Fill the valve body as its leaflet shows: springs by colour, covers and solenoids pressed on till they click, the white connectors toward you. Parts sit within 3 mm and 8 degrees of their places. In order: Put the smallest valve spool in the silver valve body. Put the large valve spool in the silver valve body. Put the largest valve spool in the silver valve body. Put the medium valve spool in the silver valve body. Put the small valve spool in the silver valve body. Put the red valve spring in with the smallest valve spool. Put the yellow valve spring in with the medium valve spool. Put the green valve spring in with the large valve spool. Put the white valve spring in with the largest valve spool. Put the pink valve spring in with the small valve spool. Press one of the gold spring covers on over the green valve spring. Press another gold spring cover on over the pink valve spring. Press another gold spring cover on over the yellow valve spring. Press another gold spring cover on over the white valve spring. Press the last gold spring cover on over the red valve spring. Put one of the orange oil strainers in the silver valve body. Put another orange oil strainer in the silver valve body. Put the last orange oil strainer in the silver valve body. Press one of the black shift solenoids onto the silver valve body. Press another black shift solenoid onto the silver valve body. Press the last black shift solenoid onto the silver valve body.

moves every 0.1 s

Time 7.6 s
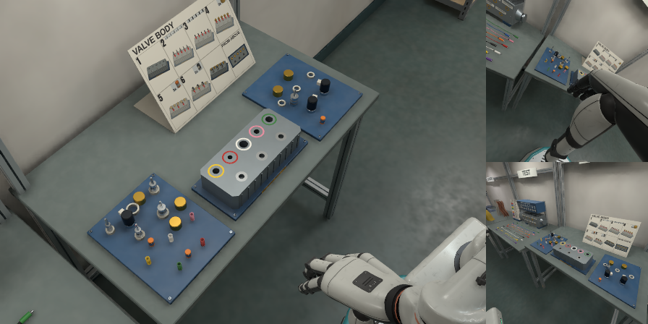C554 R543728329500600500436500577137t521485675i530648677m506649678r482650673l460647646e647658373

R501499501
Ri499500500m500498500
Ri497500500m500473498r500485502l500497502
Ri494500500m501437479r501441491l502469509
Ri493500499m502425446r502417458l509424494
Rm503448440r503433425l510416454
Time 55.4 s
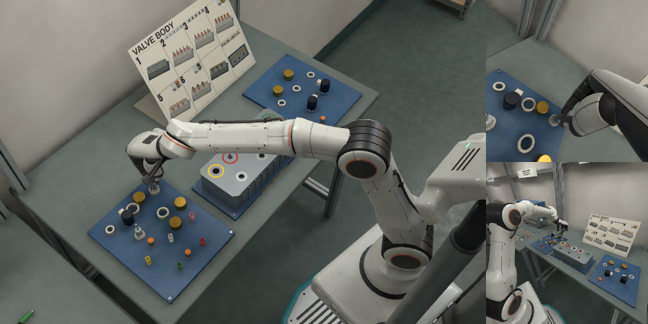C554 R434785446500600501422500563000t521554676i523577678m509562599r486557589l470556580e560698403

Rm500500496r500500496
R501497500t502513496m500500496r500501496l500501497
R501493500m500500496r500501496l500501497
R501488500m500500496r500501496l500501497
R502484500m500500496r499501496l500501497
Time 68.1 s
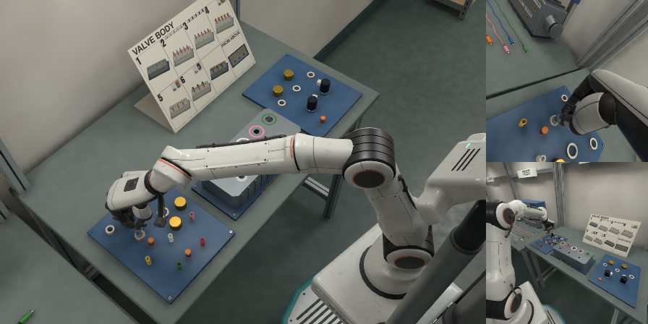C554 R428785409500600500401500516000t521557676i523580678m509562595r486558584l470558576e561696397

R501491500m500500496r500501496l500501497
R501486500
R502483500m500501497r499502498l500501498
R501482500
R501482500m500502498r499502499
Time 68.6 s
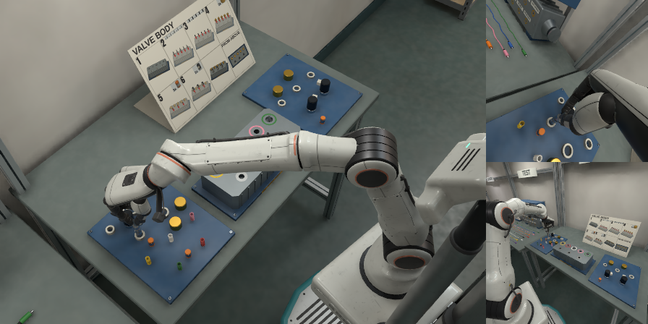C554 R428778409500600500401500516000t521557676i523580678m509563590r486560580l469559572e563696397

R502487500
hold
hold
hold
R501499500
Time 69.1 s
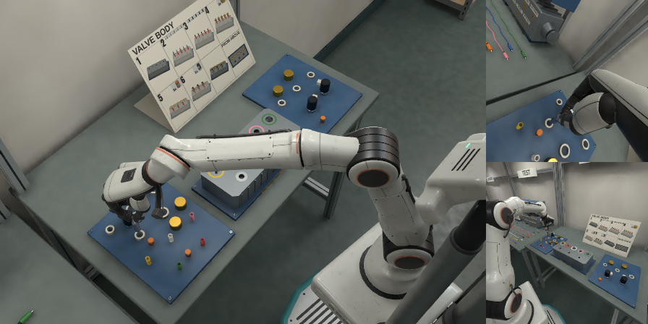C554 R428776409500600500401500516000t521557676i523580678m509564589r485560580l469560572e563696397

R502497501
R508492507
R517486515500501501500
R526484524500503501500
R533486529500505500500
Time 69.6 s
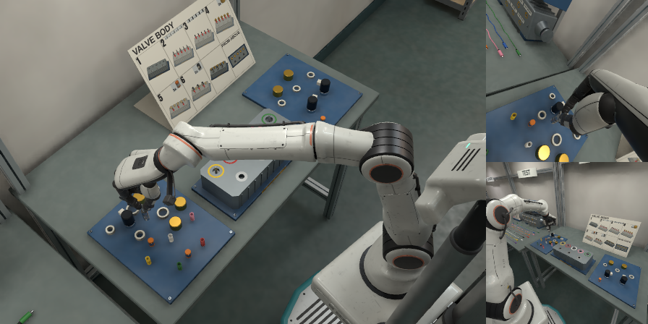C554 R434771415499600500402499518000t521557676i523580678m509564589r485561580l469560572e570693397

R536488532500506500500
R538490534500506500500
R538491535500507500500
R537491535500507499500
R538490535501507499500
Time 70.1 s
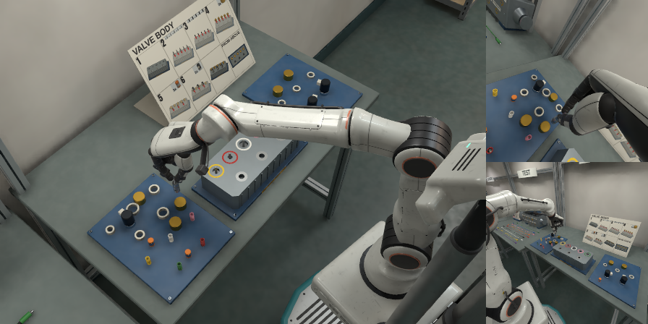C554 R454766434497600500405497530000t521557676i523580678m509564589r485561580l469560572e586688397

R538491534501507499500
R539491535501508500500
R538491536501508500500
R538491535501508499500
R538491535501508499500
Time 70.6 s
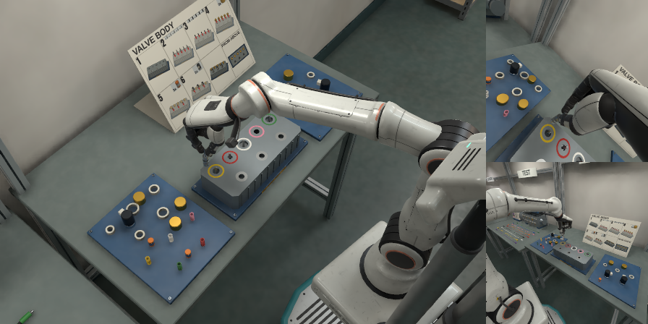C554 R475761455496600501410496544000t521557676i523580678m509564589r485561580l469560572e598687394

R538491535501508499500
R538492535501508499500
R538491535501508499500
R538492535501507499500
R538494536501506499500
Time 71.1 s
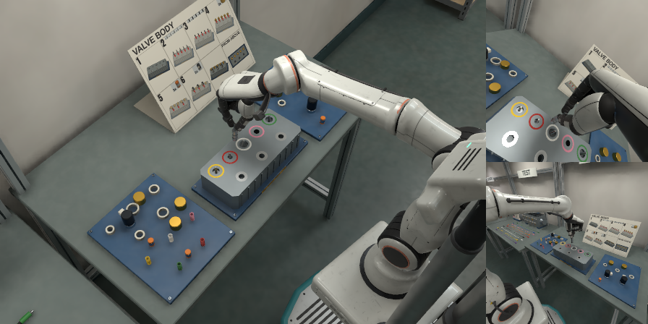C554 R495757474496600502417495556000t521557676i523580678m509564589r485561580l469560572e604687389

R538499535501506499500
R534508531501505499500
R527516525501504499500
R517521516501503499500
R508520507
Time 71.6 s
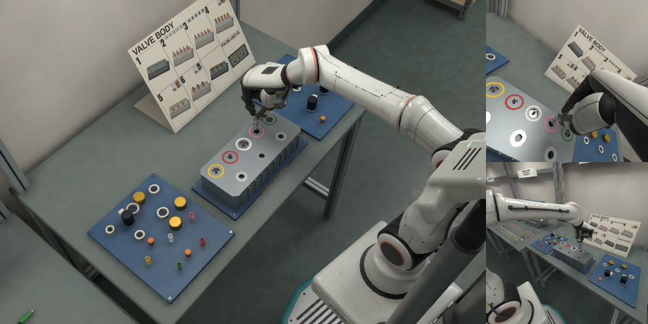C554 R509764487496600503422495562000t521557676i523580678m509564589r485561580l469559572e604687388

R503512502
R501503500
hold
hold
hold
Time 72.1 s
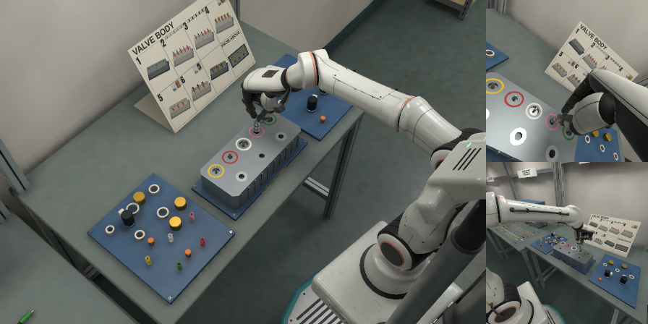C554 R509766487497600504422495562000t521557676i523580678m509564589r485561580l469559572e604687389

R501500499501501500500
R501501499
R500502499
R500503500
R501504500
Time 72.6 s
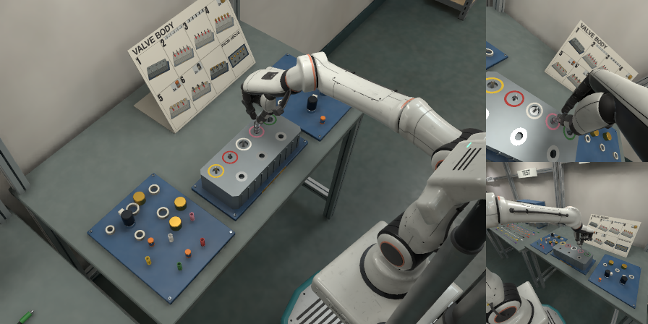C554 R509768487497600504422495563000t521557676i523580678m509564589r485561580l469559572e604687389

hold
hold
hold
R501504500
R501509500
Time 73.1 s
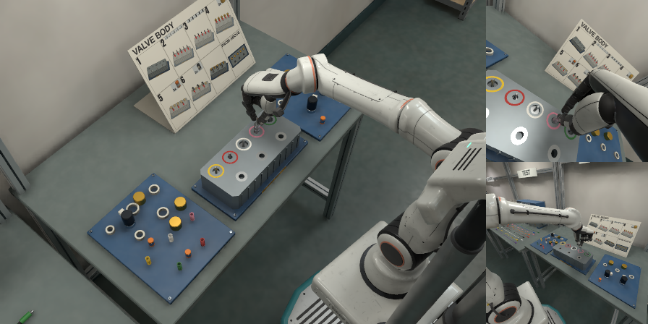C554 R509769487497600504422495563000t521557676i523580678m509564589r485561580l469559572e604687389

R500513500
R500516500
R501517499
R501515499
R501510500
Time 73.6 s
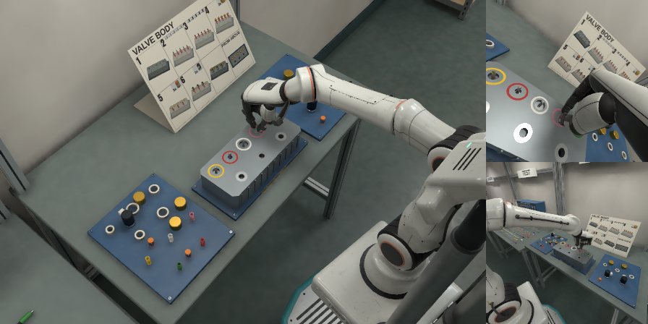C554 R509778487497600504422495563000t521557676i523580678m509564589r485561580l469559572e603687390

R501506500
hold
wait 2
Rt501506498i501494498
Rt499500500i500499500
Rt500499500i500501500
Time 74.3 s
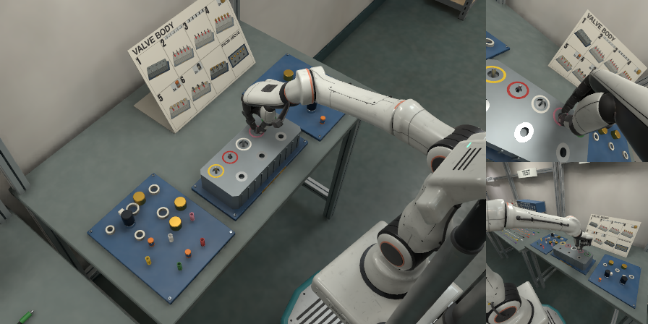C554 R509779487497600504422495563000t521556676i523580678m509564589r485561580l469559572e602687391

R500500500t500499500i500502500
Rt501498500i500502500
Rt500498500i499503500
R501499499t500490500i498508500m500497504r500499502l501498504
Ri499506500m500499505r500497509l500498504
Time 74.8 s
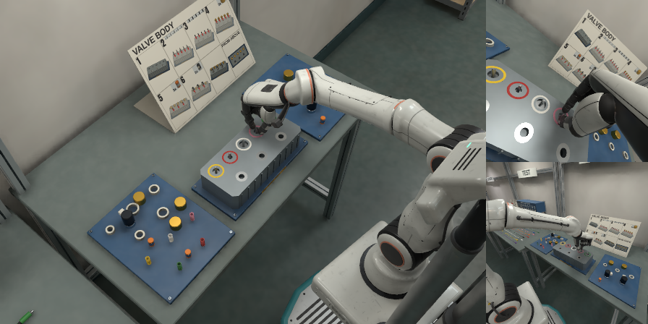C554 R509779487497600504422495563002t521551676i522585678m509563590r485560580l469559573e602687391

Rm500499510r500499507l501497508
Rt500497500r500499503l500499505
R501497500m500500504r500500503l501500504
R501493500m499500503l501500502
R501489500m499500503r500500503l501500502
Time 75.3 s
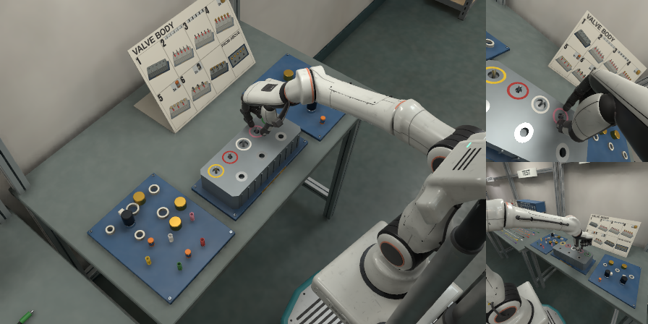C554 R509778487497600505422494563010t521544676i522589678m509562600r486558589l469556581e603687390

R501487500m500500503r500500503l500500502
R501490500m500500503r500500503l500500502
Rm500500503
R500499500r500499502l501499501
Rl501499501
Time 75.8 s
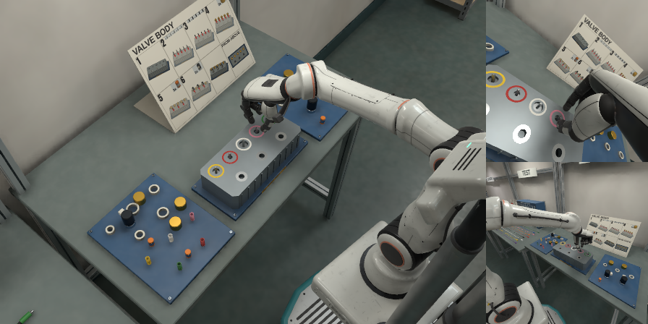C554 R509774487497600504422495563010t521544676i522589678m509562605r486558593l469556584e603687390

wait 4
R500500500
hold
hold
hold
Rt500498501i500503501m500500502
Rt500486503i500516503m499501517
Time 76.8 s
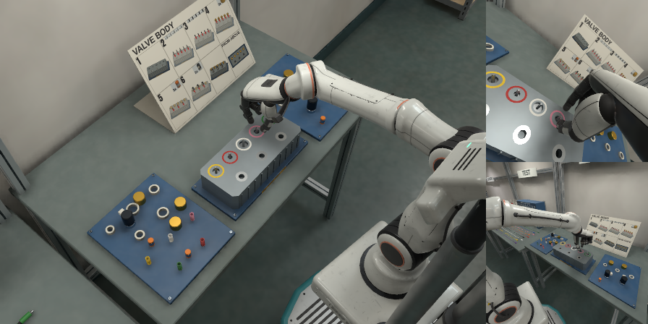C554 R509774487497600504422495563013t521542677i522592679m509562607r486557594l470555585e603687390

Rt500465503i503534503m498513544
Rt501456500i508546499m497552564
Rt501458496i507534497m500581550
Rt500474495i508521496m502568522
Ri505511498
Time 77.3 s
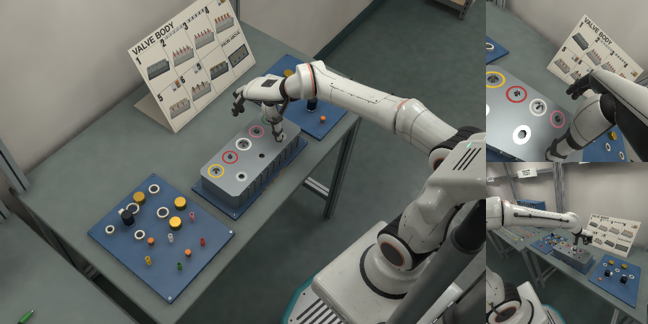C554 R509774487497600504422495563136t521487676i532644678m508643678r486557594l470555585e603687390

Rt500496499m501511499
hold
hold
hold
R498494493t500510501i500491501m500494500
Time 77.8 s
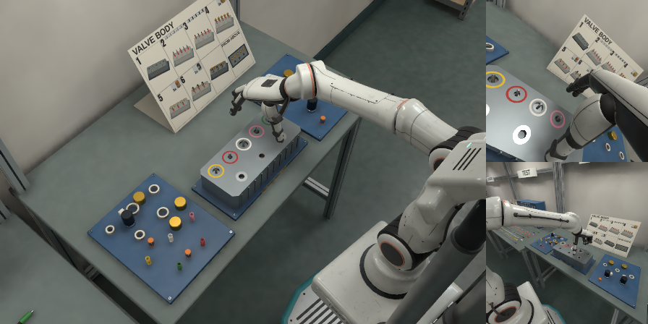C554 R509774487497600504422495563137t522485675i534648677m509649678r486557594l470555585e603687390

R494489484t500515501i500486501m500489500
R488490471t500514500i500486500m500487500
R483495461499500500500t500512500i500488500m500487500
R481499455t500513500i500487500m500487500
R479502452499499499500t500514500i500487500m500488500
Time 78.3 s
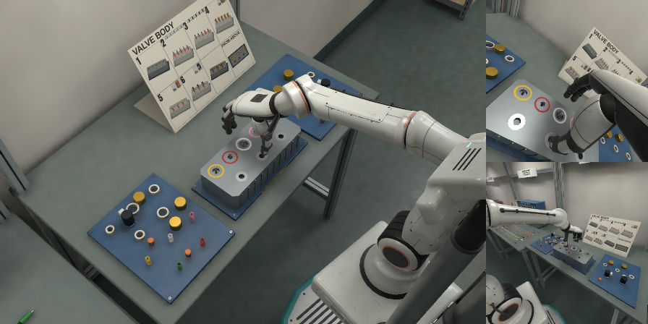C554 R502771470497600504423495563100t522506676i534626678m508630678r486557594l470555585e610687385

R479503452t500513500i500487500m501488500
R478503452498500500500t500511500i500488500m501488500
R479503452498500500500t500510500i500488500m500488500
R479504451t500509500i500488500m500488500
R478504451498499500500t500509500i500488500m500488500
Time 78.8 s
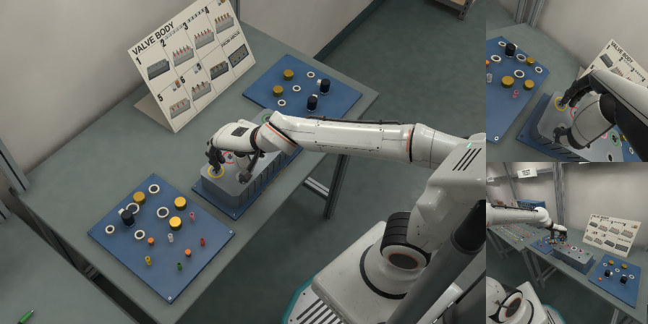C554 R489773441498600504423496563058t522526676i534603678m509608678r486557594l470555585e614688387

R478503452497499499500t500509500i500488500m500488500
R479503452t500509500i500488500m500488500
R479504452t500509500i500495500m500488500
R479507452t500509500i500495500m500495500
R480511454498500500500t500508500m500495500
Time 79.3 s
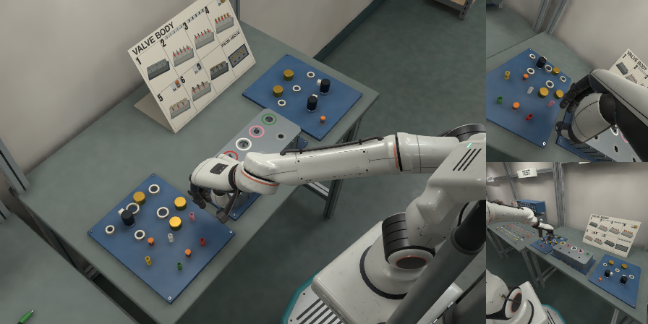C554 R477776414499600502422498563029t522540677i534590678m509592678r486557594l470555585e608687392

R482518459t500501500i500497500m500498500r500500499
R486524468498499500500t499500500i500499500r500501500
R492525481t500501500i500499500r500501500
R497522492t500507498i500497499m500497499r500500498l500501498
R500513498t500501500i500499500m500499500r500499500l501500500
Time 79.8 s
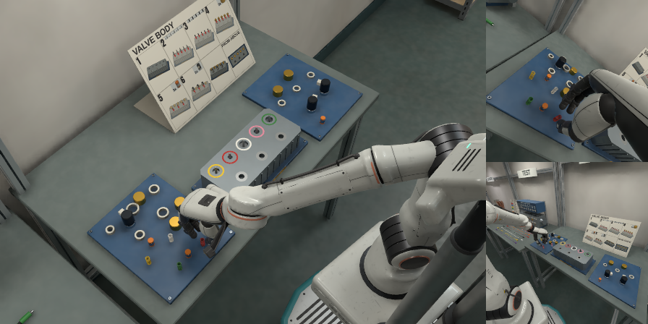C554 R472788402500600501422499563021t522545676i534586678m509588677r486557592l470556584e598687392

Rt500504499i500498499m500498499r500500499l500500499
R501499501499500500500t500499501i500502501m500501501r500500501l500500501
Rt500501500i500501500m500499500
R501499501t500499501i500502501m500501501r500500501
R501500501i500501500
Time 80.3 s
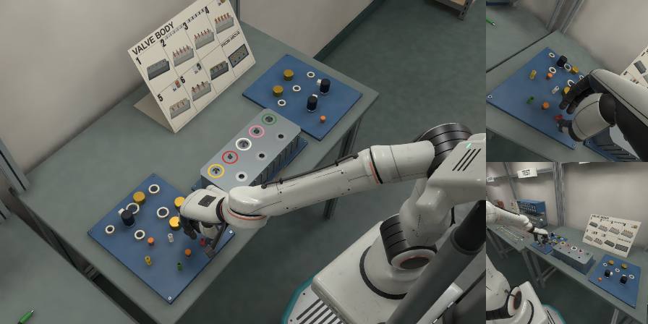C554 R472788402500600500422500563022t521545676i534588678m509588678r486557594l469556584e597687392

R501504501m500501500
R501509501
R501512501
R502512501
R501509501
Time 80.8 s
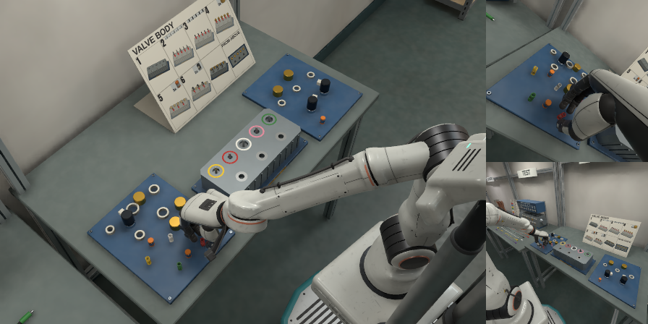C554 R472793402500600500422500562023t521545677i534588678m509589678r486557594l469556584e595687392

R501506501
R501503500
hold
hold
R501499501
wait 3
R501499501
hold
hold
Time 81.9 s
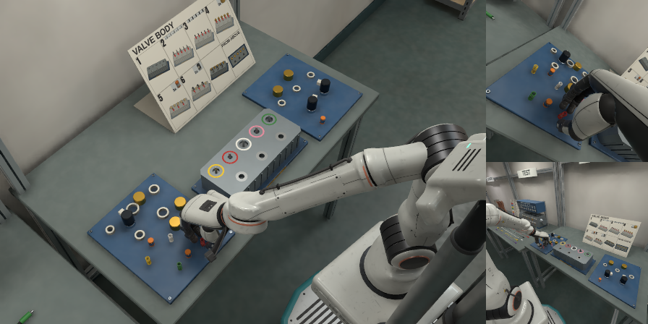C554 R472795402500600500422500562023t521545677i534588678m509589678r486557594l469556584e595687392

hold
Rt500506500i500495500m500495500
hold
Rt500506500i500495500m500495500
Rt500505500i500495500m500495500
Rt500505500i500495500m500495500
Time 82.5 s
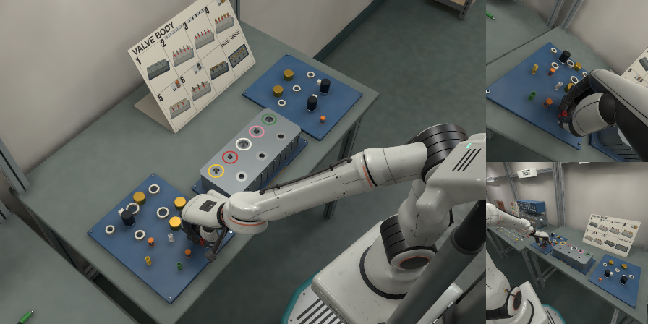C554 R472795402500600500422500562007t522553677i534581678m509581678r486557594l469556584e595687392

Rt500505500i500494500m500495500
Rt499500500i500494500m500495500
Rt500504498i499499499m500499499
Rt501508497i499499498m500499498r500500496l501500497
Ri499500499l501501496
